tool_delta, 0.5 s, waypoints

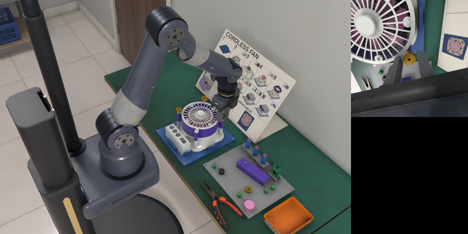R 191 1005 984, 0 100 0, 70 0 72, 31. Base. Camera 1128, 0 72 70, 100 -1 0

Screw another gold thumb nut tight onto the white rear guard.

R501500500501500367500 B500500500
